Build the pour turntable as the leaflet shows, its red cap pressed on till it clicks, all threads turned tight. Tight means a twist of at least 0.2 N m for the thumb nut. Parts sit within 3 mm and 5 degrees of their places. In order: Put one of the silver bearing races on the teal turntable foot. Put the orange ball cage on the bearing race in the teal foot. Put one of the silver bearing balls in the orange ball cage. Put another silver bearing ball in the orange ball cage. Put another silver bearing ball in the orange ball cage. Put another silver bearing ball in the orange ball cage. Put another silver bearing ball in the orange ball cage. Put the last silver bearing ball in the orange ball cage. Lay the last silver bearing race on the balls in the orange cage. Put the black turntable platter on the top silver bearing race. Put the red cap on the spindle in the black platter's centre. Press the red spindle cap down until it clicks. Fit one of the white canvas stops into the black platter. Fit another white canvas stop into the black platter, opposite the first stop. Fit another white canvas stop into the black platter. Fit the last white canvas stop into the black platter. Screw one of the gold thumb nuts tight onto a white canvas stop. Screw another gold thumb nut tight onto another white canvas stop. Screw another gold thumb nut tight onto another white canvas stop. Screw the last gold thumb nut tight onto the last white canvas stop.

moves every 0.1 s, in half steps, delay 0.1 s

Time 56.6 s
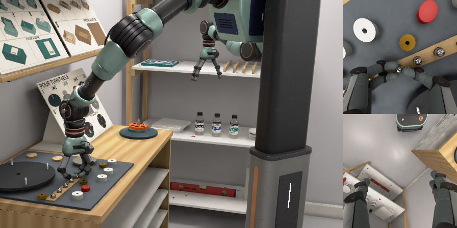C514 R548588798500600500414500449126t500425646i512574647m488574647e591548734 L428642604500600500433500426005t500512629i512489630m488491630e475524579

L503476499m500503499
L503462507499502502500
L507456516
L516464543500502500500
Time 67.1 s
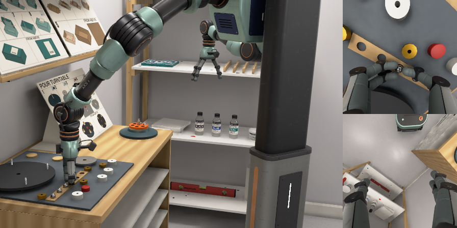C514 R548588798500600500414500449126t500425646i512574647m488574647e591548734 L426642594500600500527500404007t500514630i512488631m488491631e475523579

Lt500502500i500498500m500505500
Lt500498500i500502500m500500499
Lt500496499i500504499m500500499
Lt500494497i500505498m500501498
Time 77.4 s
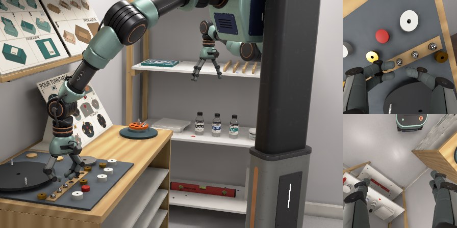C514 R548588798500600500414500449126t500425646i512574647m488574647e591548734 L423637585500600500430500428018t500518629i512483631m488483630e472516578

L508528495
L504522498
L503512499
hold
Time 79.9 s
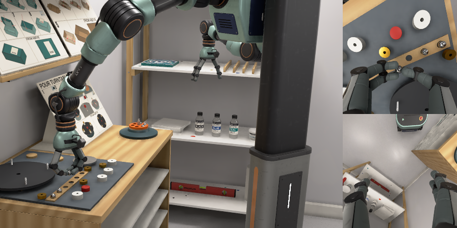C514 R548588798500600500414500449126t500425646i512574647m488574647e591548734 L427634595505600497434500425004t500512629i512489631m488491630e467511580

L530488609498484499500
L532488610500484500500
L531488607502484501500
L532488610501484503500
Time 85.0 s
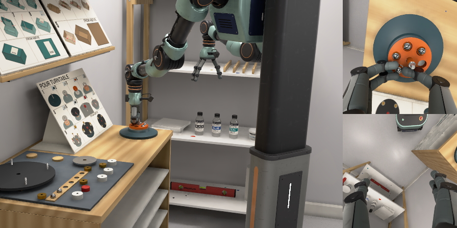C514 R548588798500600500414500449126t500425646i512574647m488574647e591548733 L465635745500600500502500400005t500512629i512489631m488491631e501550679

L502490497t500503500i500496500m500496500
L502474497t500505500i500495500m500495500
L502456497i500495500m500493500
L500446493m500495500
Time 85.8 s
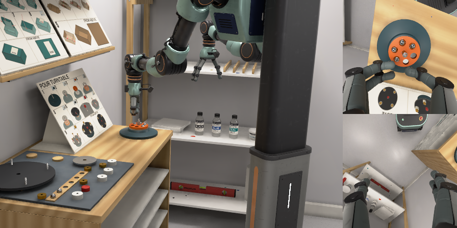C514 R548588798500600500414500449126t500425646i512574647m488574647e591548733 L464623740500600500503500400018t500518629i512483631m488483631e503557669

L473502393498490499500
L472504388498490499500
L472504388499490497500
L473506390499490497500
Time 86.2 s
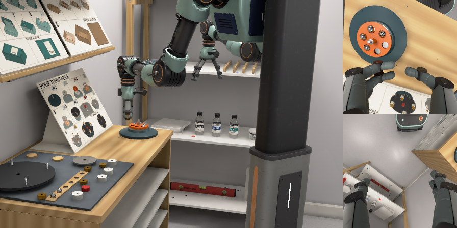C514 R548588798500600500414500449126t500425646i512574647m488574647e591548733 L458624718501600499510499400018t500518630i512483631m488483631e500564649

L472506388498490499500
L474506389498490499500
L474506389497490498500
L472506388497490498500
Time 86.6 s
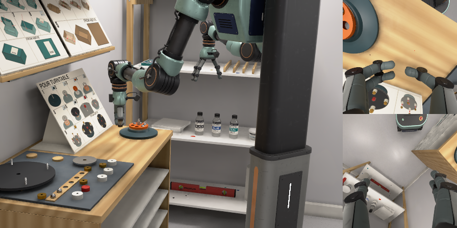C514 R548588798500600500414500449126t500425646i512574647m488574647e591548734 L452625695502600499517498401018t500518630i512483631m488483631e494563626

L472506388499490497500
L473506390499492497500
L474506391498492499500
L473506390498490499500
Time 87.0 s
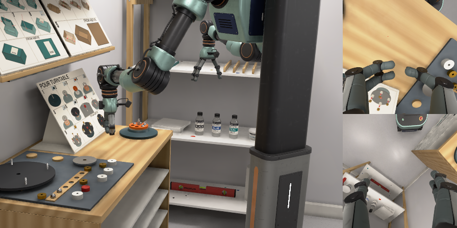C514 R548588798500600500414500449126t500425646i512574647m488574647e591548734 L446627672504600498523497403018t500518630i512483631m488483631e485553605

L474506389498490499500
L474506389498490499500
L475506390498490499500
L474506389498490499500
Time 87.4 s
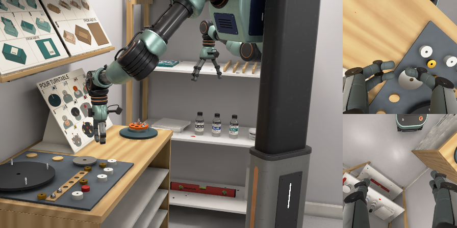C514 R547588798500600500414500449126t500425646i512574647m488574647e591548734 L440629649504600497530495405018t500518630i512483631m488483631e476536588

L474504389498490499500
L474504389500490500500
L474504389500490500500
L474506389500490500500
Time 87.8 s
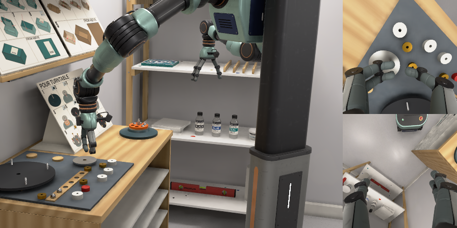C514 R547588798500600500414500449126t500425646i512574647m488574647e591548734 L434631626505600496537495407018t500518630i512483631m488483631e469518582

L474506389498490499500
L473504386499490502500
L475504387501490503500
L475504390502492504500
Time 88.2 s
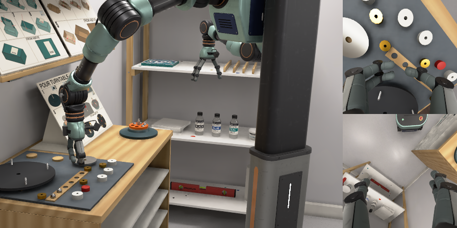C514 R547588798500600500414500449126t500425646i512574647m488574647e591548734 L428632603505600496544495410018t500518630i512483631m488483631e466510581

L476506388503490507500
L477504398503490507500
L481504407503492507500
L486510438
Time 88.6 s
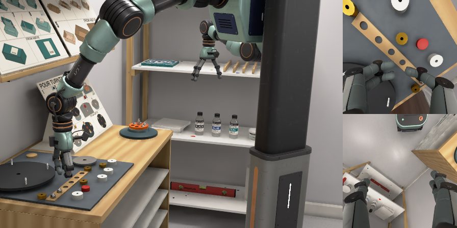C514 R548588798500600500414500449126t500425646i512574647m488574647e591548734 L422634581502600499550498413018t500518630i512483631m488483631e470513578

L496516467501498503500
hold
L504502498
hold
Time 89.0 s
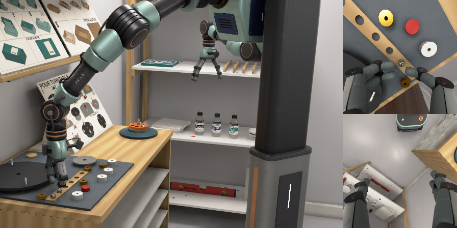C514 R547588798500600500414500449126t500425646i512574647m488574647e591548734 L421636575500600500551500414018t500518630i512483631m488483631e473517578

hold
hold
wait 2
L504496500
hold
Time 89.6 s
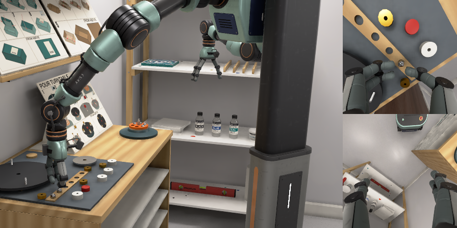C514 R548588798500600500414500449126t500425646i512574647m488574647e591548734 L421636575500600500551500414018t500518630i512483631m488483631e473517577

hold
hold
L505510496
L507522492502500501500
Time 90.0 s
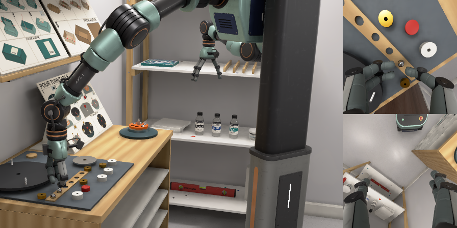C514 R548588798500600500414500449126t500425646i512574647m488574647e591548734 L421636575500600500551500414018t500518630i512483631m488483631e473518578

L508526495
L504522498
L503514499
hold
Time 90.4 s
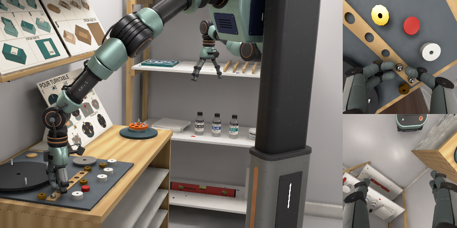C514 R548588798500600500414500449126t500425646i512574647m488574647e591548734 L422642574500600501551501414018t500518630i512483631m488483631e476525579

hold
Lt500495500i500504500m500504500
Lt500494500i500505500m500505500
Li500505500m500505500
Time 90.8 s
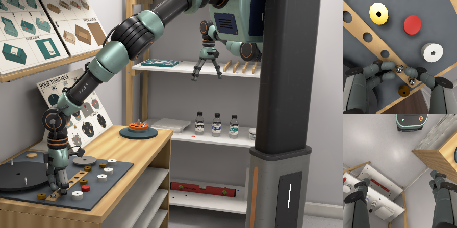C514 R548588798500600500414500449126t500425646i512574647m488574647e591548734 L422642574500600501551501414012t500515629i512485631m488486631e476526579

Lt500496500i500505500m500505500
Lt500497500i500505500m500505500
Lt500502500i500500499m500505500
Lt500501499i500501499m500501499
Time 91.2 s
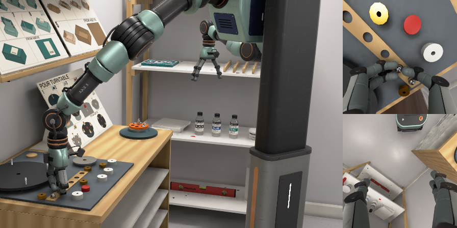C514 R548588798500600500414500449126t500425646i512574647m488574647e591548734 L422642574500600500551501414006t500513630i512488631m488491631e476525579

Lt500498498i500502498m500501499
Lt500496498i500504499
Li500503499m500501499
L504496500i500504499m500502499
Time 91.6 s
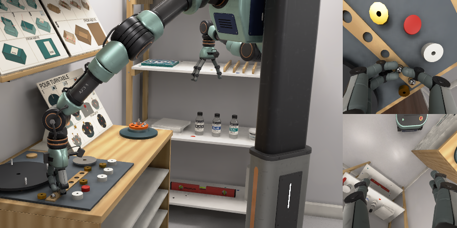C514 R547588798500600500414500449126t500425646i512574647m488574647e591548734 L422642574500600501551501414005t500512629i512489631m488491630e476525579

L503486499498500499500t500497499
L502476501
L502462504498500496500t500496498i500504498
L508456514496498495500m500502499
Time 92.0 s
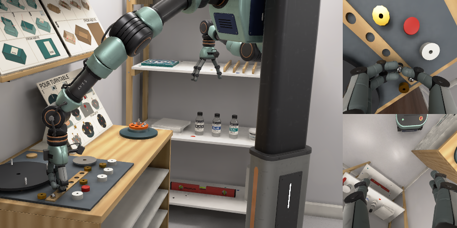C514 R547588798500600500414500449126t500425646i512574647m488574647e591548734 L422638575501600499551499414004t500512629i512489631m488491630e474520578

L513464540495496492500i500505497
L520480568495494492500
L525486590495492492500m500503499
L528488601496490495500
